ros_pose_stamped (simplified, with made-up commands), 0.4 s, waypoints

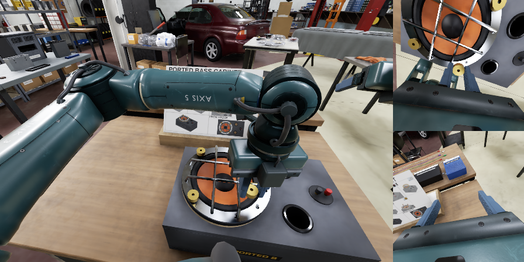R 555 -347 377, 82 -12 -56, -16 -99 -2, 90. L 313 -71 247, -1 0 -100, 16 -99 0, 25. Base. Head 9 38. Camera 115 13 542, 78 12 -61, 15 -99 0
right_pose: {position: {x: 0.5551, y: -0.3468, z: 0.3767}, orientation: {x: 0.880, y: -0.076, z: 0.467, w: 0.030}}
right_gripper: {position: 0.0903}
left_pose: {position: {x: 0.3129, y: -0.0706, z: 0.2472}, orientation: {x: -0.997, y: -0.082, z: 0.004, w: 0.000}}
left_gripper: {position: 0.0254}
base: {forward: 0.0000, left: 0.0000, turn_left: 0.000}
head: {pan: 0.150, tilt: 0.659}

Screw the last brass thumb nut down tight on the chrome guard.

right_pose: {position: {x: 0.5551, y: -0.3467, z: 0.3768}, orientation: {x: 0.880, y: -0.076, z: 0.467, w: 0.029}}
left_pose: {position: {x: 0.3116, y: -0.0957, z: 0.2249}, orientation: {x: -0.992, y: -0.128, z: 0.001, w: 0.000}}
left_gripper: {position: 0.0161}
